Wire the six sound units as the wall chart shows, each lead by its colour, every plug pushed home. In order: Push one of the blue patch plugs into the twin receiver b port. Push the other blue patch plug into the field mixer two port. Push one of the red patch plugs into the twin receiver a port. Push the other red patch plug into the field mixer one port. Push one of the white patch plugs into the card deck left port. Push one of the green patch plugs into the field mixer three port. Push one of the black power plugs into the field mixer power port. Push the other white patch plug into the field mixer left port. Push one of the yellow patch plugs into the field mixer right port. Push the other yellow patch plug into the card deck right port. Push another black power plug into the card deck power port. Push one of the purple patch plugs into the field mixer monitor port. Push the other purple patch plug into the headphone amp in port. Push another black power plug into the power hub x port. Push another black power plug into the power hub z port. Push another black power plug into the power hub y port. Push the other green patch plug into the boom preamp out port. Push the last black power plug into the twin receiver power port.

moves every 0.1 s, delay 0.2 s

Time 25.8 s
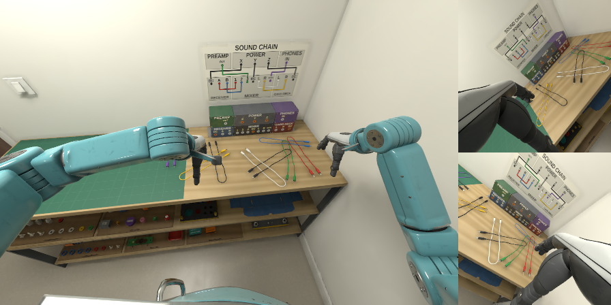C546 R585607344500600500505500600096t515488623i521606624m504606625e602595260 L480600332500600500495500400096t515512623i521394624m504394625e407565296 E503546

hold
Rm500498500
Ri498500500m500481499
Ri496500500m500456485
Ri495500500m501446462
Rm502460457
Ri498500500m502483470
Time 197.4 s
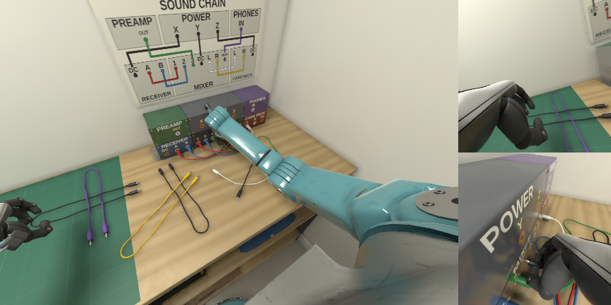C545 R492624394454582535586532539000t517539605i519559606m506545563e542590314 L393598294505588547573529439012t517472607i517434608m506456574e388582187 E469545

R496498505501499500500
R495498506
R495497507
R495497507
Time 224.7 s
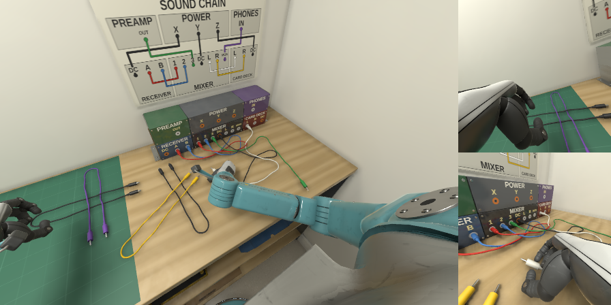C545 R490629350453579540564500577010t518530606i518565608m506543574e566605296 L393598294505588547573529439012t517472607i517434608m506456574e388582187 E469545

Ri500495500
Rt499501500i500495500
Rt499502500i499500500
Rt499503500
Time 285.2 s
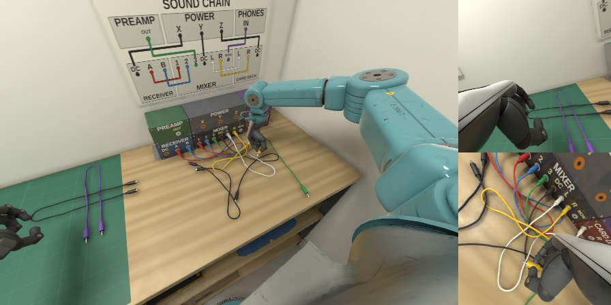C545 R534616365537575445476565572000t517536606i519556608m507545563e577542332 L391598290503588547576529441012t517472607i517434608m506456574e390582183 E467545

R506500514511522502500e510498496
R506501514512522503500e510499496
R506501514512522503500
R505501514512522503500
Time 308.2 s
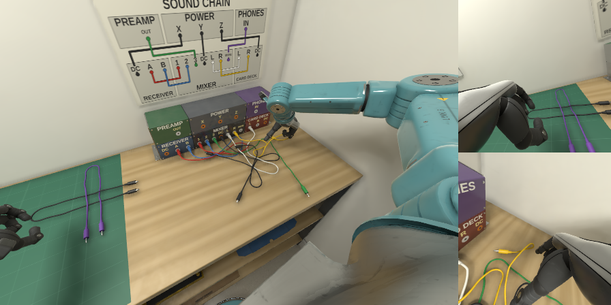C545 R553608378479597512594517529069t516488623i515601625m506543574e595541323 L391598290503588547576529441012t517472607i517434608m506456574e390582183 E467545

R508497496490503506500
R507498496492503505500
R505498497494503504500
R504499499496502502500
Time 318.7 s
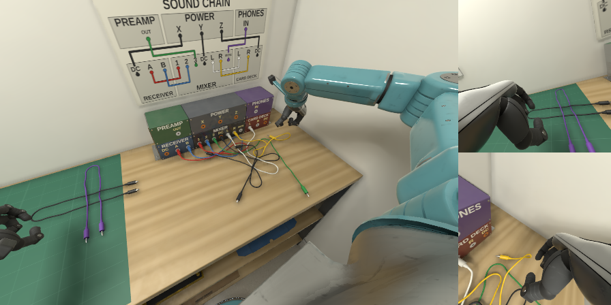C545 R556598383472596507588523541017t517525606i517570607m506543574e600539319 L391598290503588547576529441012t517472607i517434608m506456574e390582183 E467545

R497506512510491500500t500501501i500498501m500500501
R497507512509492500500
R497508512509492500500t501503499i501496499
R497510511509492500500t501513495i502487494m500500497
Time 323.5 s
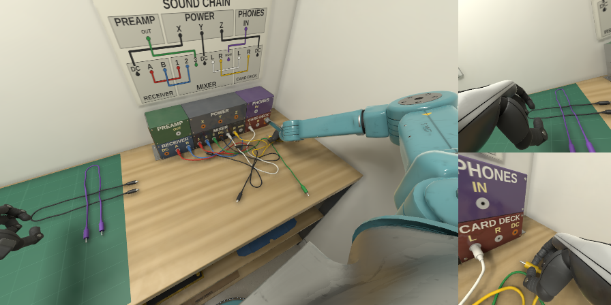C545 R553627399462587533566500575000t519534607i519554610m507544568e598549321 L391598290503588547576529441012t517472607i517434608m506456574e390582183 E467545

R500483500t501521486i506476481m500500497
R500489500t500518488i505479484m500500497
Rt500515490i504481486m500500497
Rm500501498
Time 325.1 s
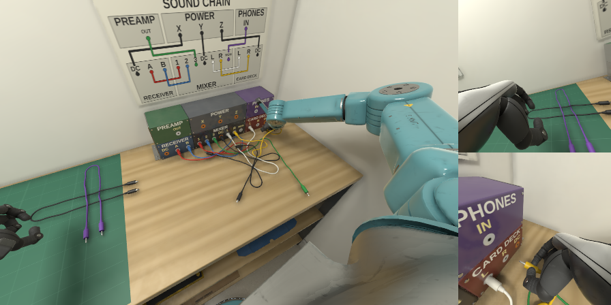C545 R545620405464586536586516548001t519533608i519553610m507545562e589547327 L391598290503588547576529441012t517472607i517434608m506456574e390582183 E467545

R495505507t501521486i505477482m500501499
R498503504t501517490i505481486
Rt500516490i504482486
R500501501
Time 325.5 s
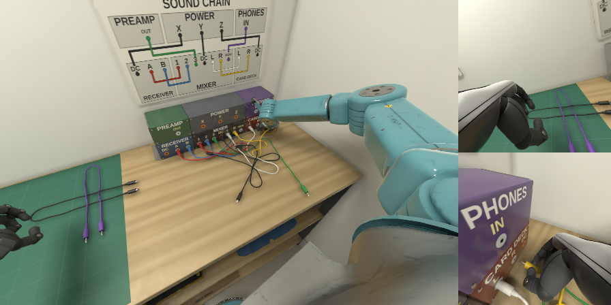C545 R542623409465586537588517543001t519533608i519553610m507545562e581549330 L391598290503588547576529441012t517472607i517434608m506456574e390582183 E467545

hold
R500500500
hold
hold
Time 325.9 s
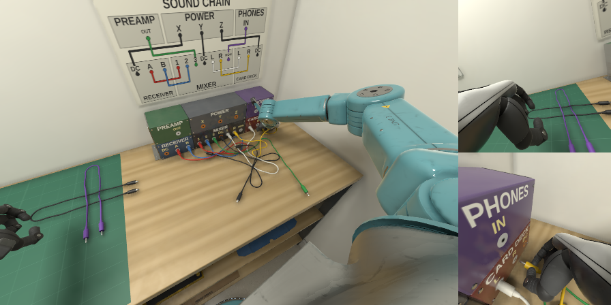C545 R542623409465586537588517544001t519533608i519553610m507546561e580549330 L391598290503588547576529441012t517472607i517434608m506456574e390582183 E467545

Ri504482487m500500501
hold
hold
hold
R499501501
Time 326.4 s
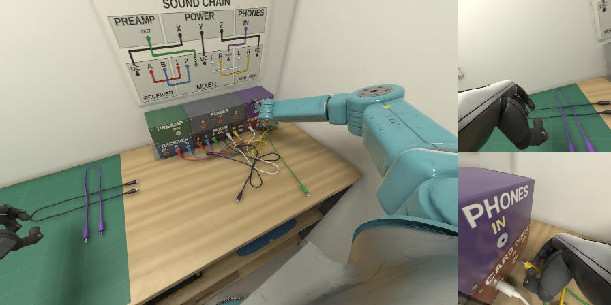C545 R542623409465586537588517544001t519533608i519553610m507546562e580549330 L391598290503588547576529441012t517472607i517434608m506456574e390582183 E467545

R498501503
R498501504
R498500503
R498500503
R498500503
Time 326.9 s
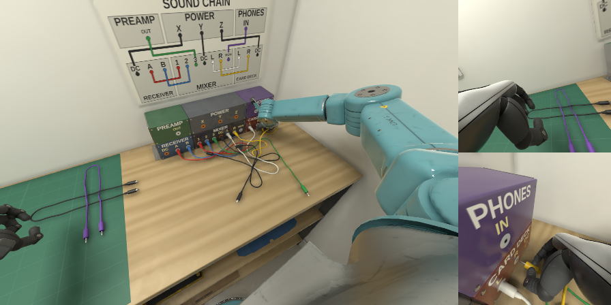C545 R542624410465586537588517544001t519533608i519553610m507546562e579550331 L391598290503588547576529441012t517472607i517434608m506456574e390582183 E467545

R498500502
R499500502
R500499502
hold
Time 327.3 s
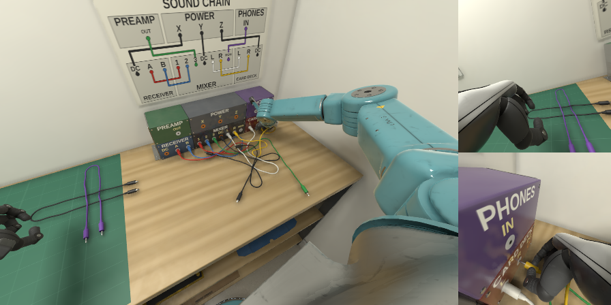C545 R541624411465586537588517544001t519533608i519553610m507546562e578550331 L391598290503588547576529441012t517472607i517434608m506456574e390582183 E467545

R499498501
R499498502
hold
Rt502519488i505480485
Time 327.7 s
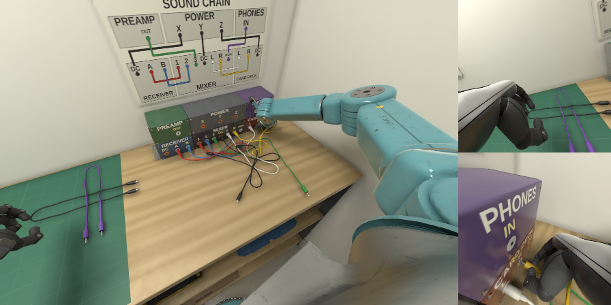C545 R541623412465586537588517544001t519533608i519553610m507546562e578550331 L391598290503588547576529441012t517472607i517434608m506456574e390582183 E467545

Rt503522485i506477481
Rt503524483i506475479
Rt503527480i507473476
Rt504529477i508472473
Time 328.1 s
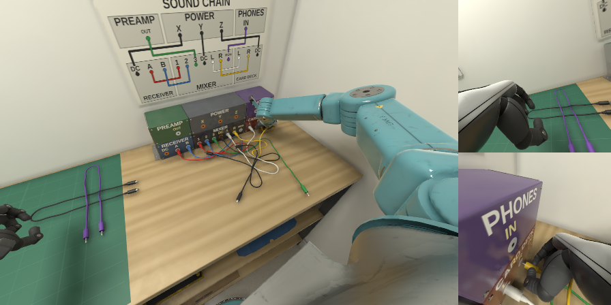C545 R541623412465586537588517544001t518533608i519553610m507546562e577550331 L391598290503588547576529441012t517472607i517434608m506456574e390582183 E467545

R499499501500501500500t504530476i508471472
R498498502500504500500i508471471
R497498504499506500500
R497498505499506500500
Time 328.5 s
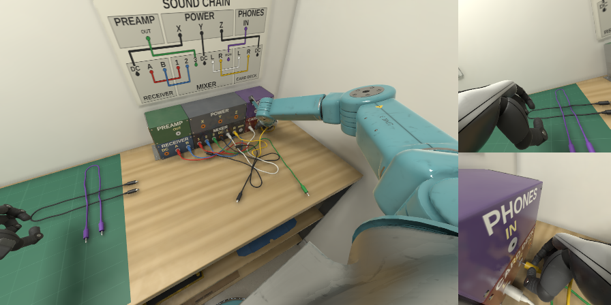C545 R541623412465586537588517543001t518534608i519553610m507546562e577550331 L391598290503588547576529441012t517472607i517434608m506456574e390582183 E467545

R497499505500505499500
R497498505
R496499506500501500500
R496499507
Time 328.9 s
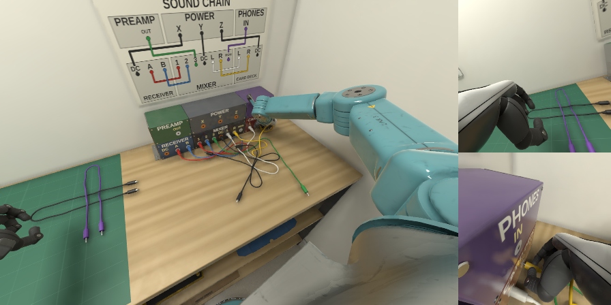C545 R540623413469587539592517536000t518534608i518554610m507546562e573551333 L391598290503588547576529441012t517472607i517434608m506456574e390582183 E467545

R496499507
R495499508
R495499508
hold
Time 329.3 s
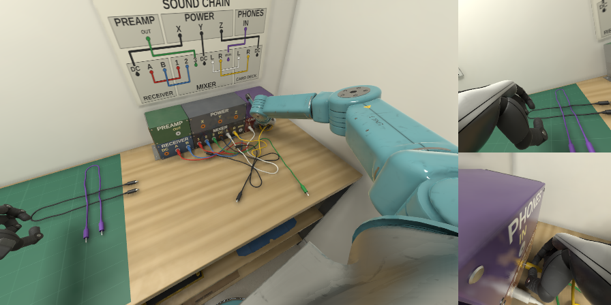C545 R539623414469587539592517535000t517535607i518555610m507546562e571551333 L391598290503588548576529441012t517472607i517434608m506456574e390582183 E467545

R497499505
R499500503e498496501
R501500501
R501500500
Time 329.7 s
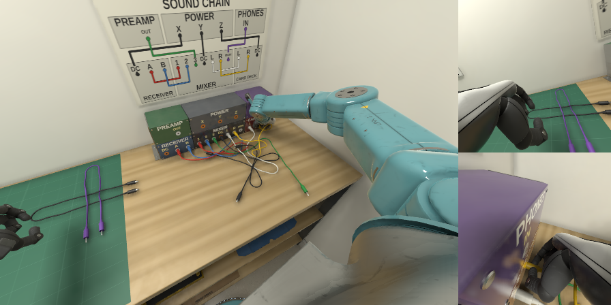C545 R539623415469587538592517535000t517535607i518555610m507546562e570551333 L391598290503588548576529441012t517472607i517434608m506456574e390582183 E467545

hold
hold
Rt504523484i507474479
R500500500t501509495i502490494
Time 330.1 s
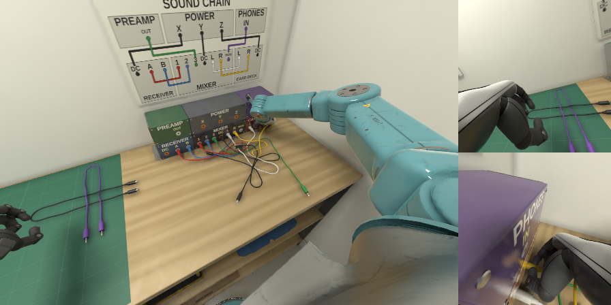C545 R539623415469587539592517535000t517535607i518555610m507546562e571550333 L391598290503588547576529441012t517472607i517434608m506456574e390582183 E467545

R500497499t500499500i500501500
R501493497i500501500
R502488495
R503484493t500498500i500501500
R505480491t500495500i499505499m500500501
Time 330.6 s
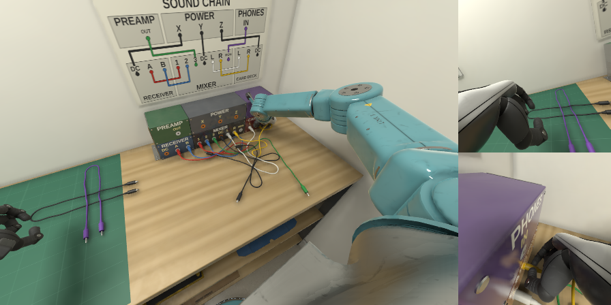C545 R539622414469587539592517535002t517534607i518556611m507546562e572549333 L391598289503588547576529441012t517472607i517434608m506456574e390582183 E467545

R505477490t500492500i499510498m500499505
R505476490t500494500i499509498m500499506
R505477491t500499499m500500506
R504482493i500501499m499500506
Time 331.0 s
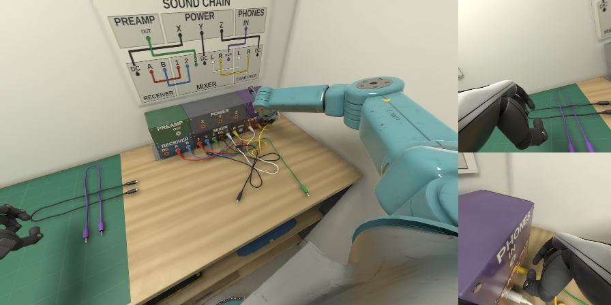C545 R541613410469587539592517535009t517529607i518561610m507545564e579545331 L391598290503588547576529441012t517472607i517434608m506456574e390582183 E467545

R503487494m499499505
R502492496m500499504
R501495499
R500498500
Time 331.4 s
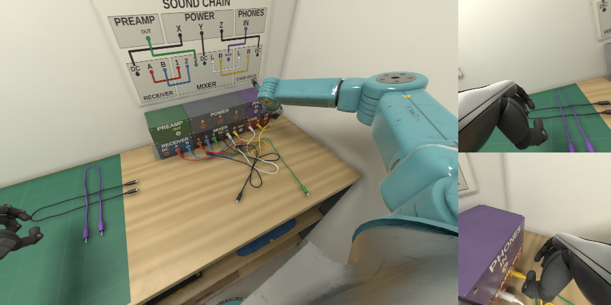C545 R543605407469587539592517535012t517528606i517566608m506544572e584542329 L391598290503588547576529441012t517472607i517434608m506456574e390582183 E467545

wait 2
Rt501499501i500501502
Rt501493509i498509511
Rt501479517i497524517
Rt500469516i498531513
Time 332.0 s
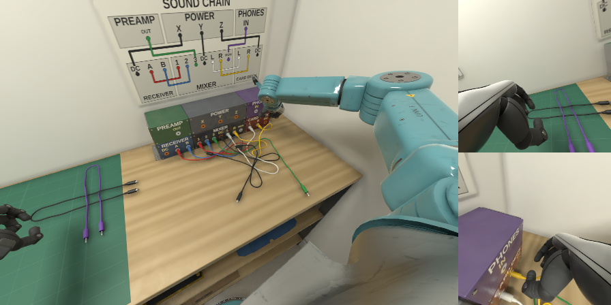C545 R543603407469587539592517535012t517528607i517566608m506544574e585542329 L391598290503588547576529441012t517472607i517434608m506456574e390582183 E467545

Rt498469507i500524504
Rt497481500i501515498
Rt498491498i501506498
hold
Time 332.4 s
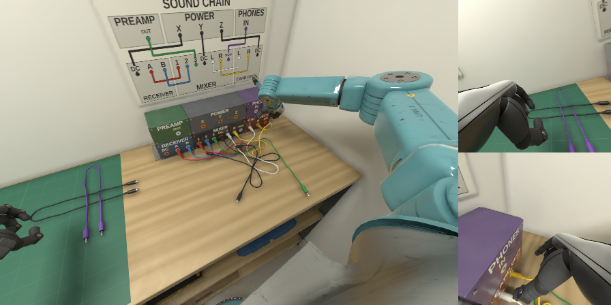C545 R543604407469587539592517535060t517497625i514600626m506544574e585542329 L391598290503588547576529441012t517472607i517434608m506456574e390582183 E467545

hold
hold
hold
R501498497t500501501i500494502
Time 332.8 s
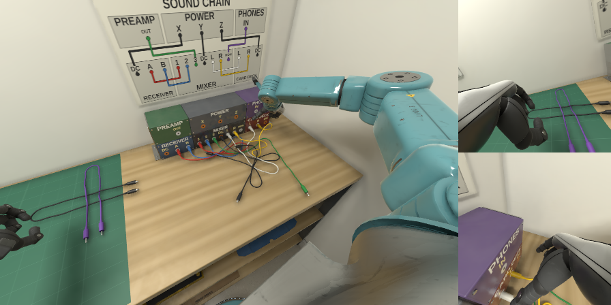C545 R543604407469587539592517535072t516488623i515605624m506544574e584542329 L391598290503588547576529441012t517472607i517434608m506456574e390582183 E467545

R502496494t500507502i500487502
R502494492500498500500t500511501i500484501
R500494489499496499500t500512501i500488500
R498494486499494498500t500510500i500490500
R496494485498492497500t500510500i500488500e509494495
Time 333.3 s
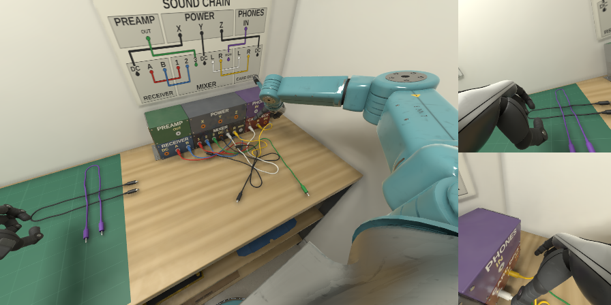C545 R543602405469587539592517535063t515492624i515595626m506544574e587541328 L391598290503588547576529441012t517472607i517434608m506456574e390582183 E467545

R494495485497491497500t500510500i500488500e507494496
R493496485497491497500t500510500i500489500e505496497
R493498485498491497500t500509500i500488500
R492498486498491497500t500509500i500488500
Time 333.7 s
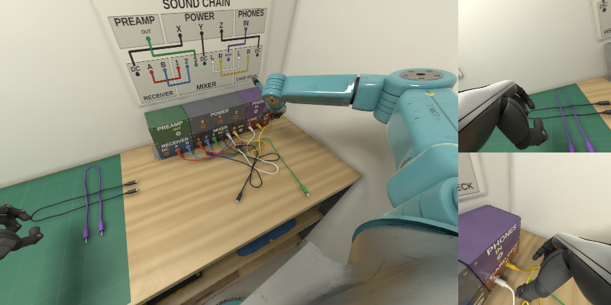C545 R542600398468589533588515546038t515508625i515578626m506544574e590540326 L391598290503588547576529441012t517472607i517434608m506456574e390582183 E467545

R491499486498491496500t500509500i500494500
R490499486498491496500t500510500i500496500
R491499486498491497500t500512500
R491500487498491497500t500506498i501492498
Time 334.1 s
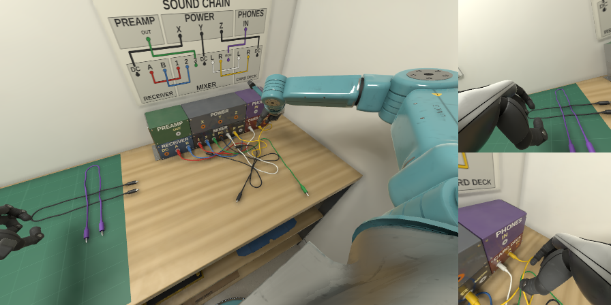C545 R539599392468591527582512555022t515517625i515565626m506544574e592539325 L391598290503588547576529441012t517472607i517434608m506456574e390582183 E467545

R490501487498491496500t501520493i503479492m500500497
R489501487498490496500t500501500i500499500m499500500
R489501487499490496500t501509498i501495498m500500499
R489502487499491497500t501516495i502489495m500500497
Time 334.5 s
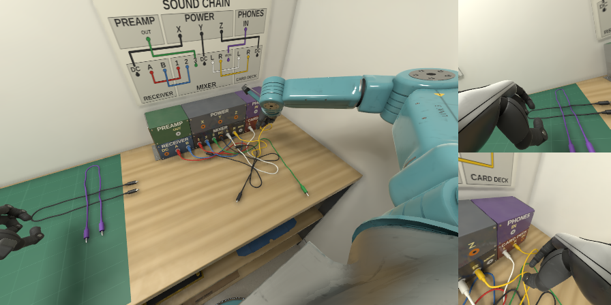C545 R534599386471594519574509567002t516532623i517554623m507544573e592539325 L391598290503588547576529441012t517472607i517434608m506456574e390582183 E467545

R489503487499491497500t499496501i498509502m500500501
R489503488499491496500t499491503i498512504m500500502
R489503488499491496500
R489504488499491496500e495497503
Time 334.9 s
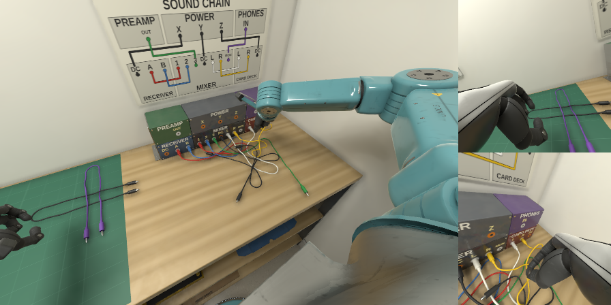C545 R529600380473595514564507577000t516539622i517552622m506544572e592539325 L391598290503588547576529441012t517472607i517434608m506456574e390582183 E467545

R489505487499491496500
R489505488499491496500
R489506488500491496500
R488506488500491496500
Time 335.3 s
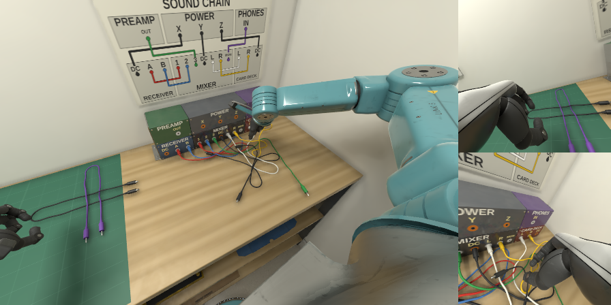C545 R525601374478597509553504585007t515531624i515562625m506544574e590538326 L391598290503588547576529441012t517472607i517434608m506456574e390582183 E467545

R488508488500491497500
R489509489500491497500
R489511489500491496500
R489513490500492497500
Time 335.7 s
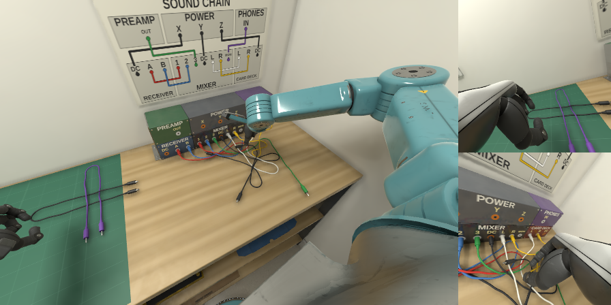C545 R520604369483598506541501591007t515531624i515562625m506544574e587539328 L391598290503588547576529441012t517472607i517434608m506456574e390582183 E467545

R491515491500495498500
R494515493
R496513496e493502503
R498510499
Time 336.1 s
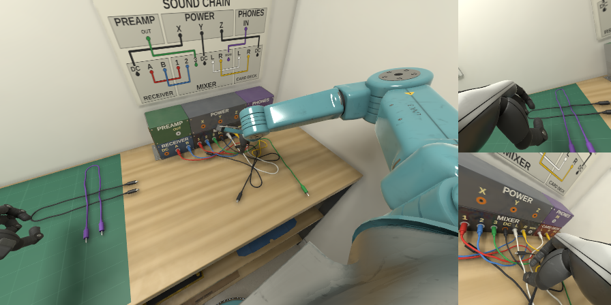C545 R516610364487599505531500595007t515531624i515562625m506544574e584541329 L391598290503588547576529441012t517472607i517434608m506456574e390582183 E467545

R499506500
R500504500
hold
hold
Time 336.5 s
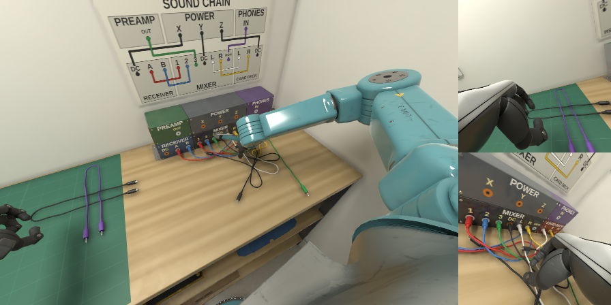C545 R515614363487599505531500595007t515531624i515562625m506544574e582542330 L391598290503588547576529441012t517472607i517434608m506456574e390582183 E467545

hold
R499504499t500501500
R497508499
R496512499
R496514500
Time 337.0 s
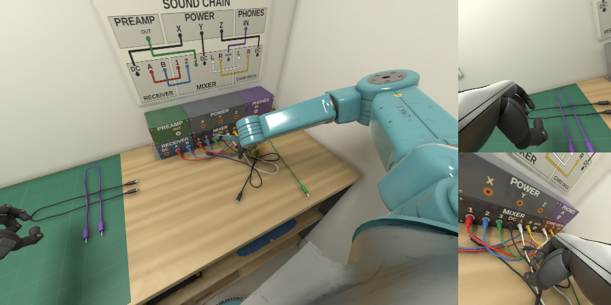C545 R514615363487599505531500595007t515531624i515562625m506544574e581543330 L391598290503588547576529441012t517472607i517434608m506456574e390582183 E467545

R497512500499500500500
R498510499
R499508500
R500508500
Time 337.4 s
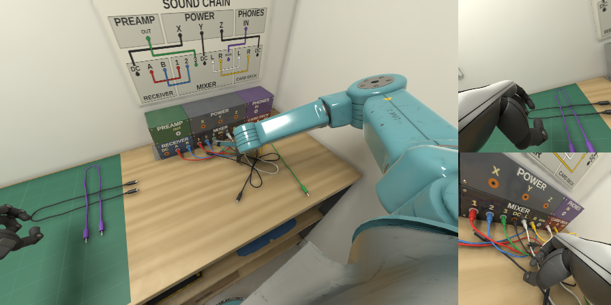C545 R513621363487599504531500595007t515531624i515562625m506544574e579545331 L391598290503588547576529441012t517472607i517434608m506456574e390582183 E467545

R500506500
R500504500
R500504500
hold
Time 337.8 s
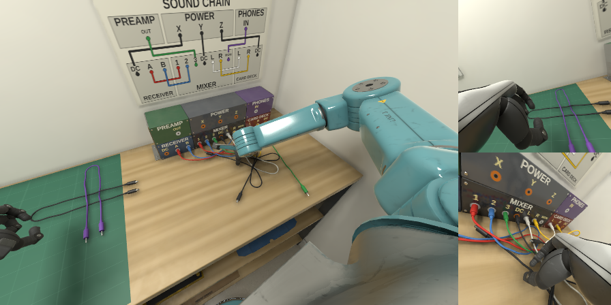C545 R513624363487599504531501595007t515531624i515562625m506544574e578547332 L391598290503588547576529441012t517472607i517434608m506456574e390582183 E467545

hold
Rt500505500i500495500
hold
Rt501506500i501494500
Rt501507500i501494500
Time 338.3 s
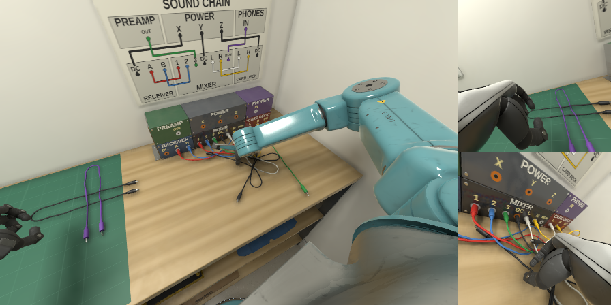C545 R512624363487599504531500595006t515532625i515561626m506544574e578547332 L391598290503588547576529441012t517472607i517434608m506456574e390582183 E467545

Rt501507500i501494500
Rt501508499i501494499
Rt501511498i501493498
Rt501511499
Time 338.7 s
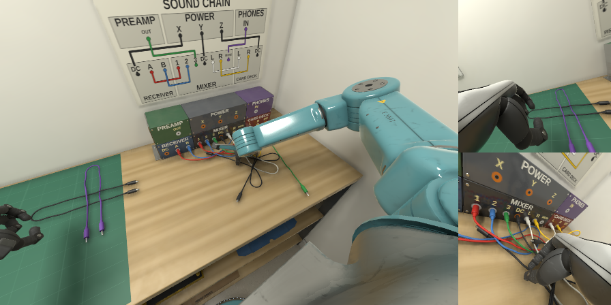C545 R512624363486599504531501595000t514534626i516554626m506544574e578547332 L391598290503588548576529441012t517472607i517434608m506456574e390582183 E467545

hold
Rt501508499i500499500
Rt501513496i501492497m500500499
Rt502521492i503484493m500500497
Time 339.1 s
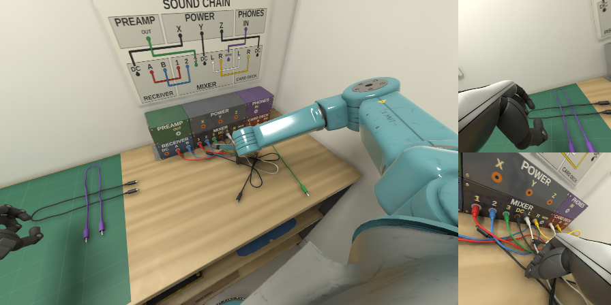C545 R512624363486599504531501595000t514539626i517550625m506544574e578547332 L391598290503588548576529441012t517472607i517434608m506456574e390582183 E467545

Rt503526490i504478490
Ri504480491m500500497
R502505501m500500497
Rt504527490i504480490m500500497
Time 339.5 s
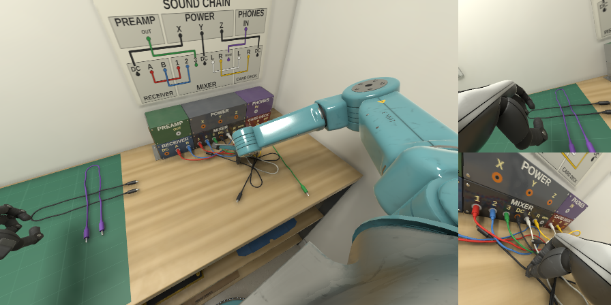C545 R512624363486599504531501595000t514541626i517549625m506544572e578547332 L391598290503588548576529441012t517472607i517434608m506456574e390582183 E467545

Ri504480490m500500497
R502505499m500500497
R502504497500500499500m500500497
R502504495500499499500m500500497
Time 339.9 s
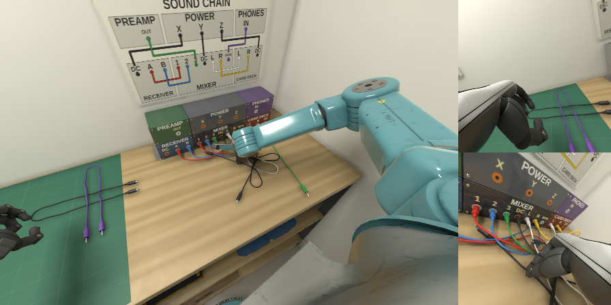C545 R512624363486599504531500595000t513541626i517548625m506544568e577547332 L391598290503588548576529441012t517472607i517434608m506456574e390582183 E467545

R503504493499498498500m500500497
R505504489499498498500m500501498
R505504486499497498500e502498499
R505504485499496497500
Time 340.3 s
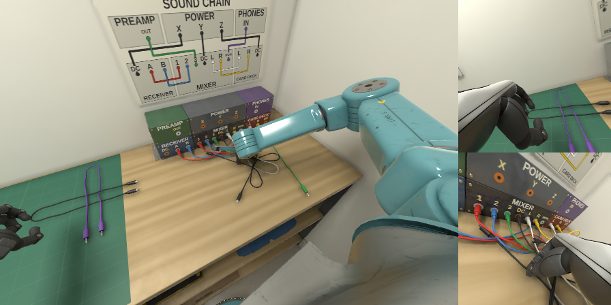C545 R512624362487599504530500596000t513543625i517550625m506544564e578547332 L391598290503588547576529441012t517472607i517434608m506456574e390582183 E467545

R505504484498496496500
R504504482498496496500
R502504481498496497500
R501504482499496497500
